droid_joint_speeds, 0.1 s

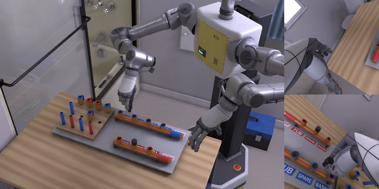R joints 61 38 -60 122 44 -80 54, 593 5 145, 1 0 -100, 82 57 1, 9, tips 16 32 134, 17 66 135, 7 49 68, -11 46 60. L joints 21 108 -12 105 -83 59 -160, 525 457 304, 0 0 -100, -100 0 0, 104, tips 9 10 133, 25 -112 135, 6 -113 135, -11 -113 131. Torso joints 702. Base. Camera 1162 1071 1230, -39 -66 -64, -86 52 0

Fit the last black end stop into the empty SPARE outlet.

[-0.08, -0.10, -0.10, 0.05, -0.17, -0.05, 0.10, 1.00, 0.000, 0.000, 0.000, 0.000, 0.000, 0.000, 0.000, 0.000, 0.000, 0.000, 0.000, 0.000, 0.00, 0.00, 0.00, 0.00, 0.00, 0.00, 0.00, 0.00, 0.000, 0.000, 0.000, 0.000, 0.000, 0.000, 0.000, 0.000, 0.000, 0.000, 0.000, 0.000, 0.000, 0.000, 0.000, 0.00]
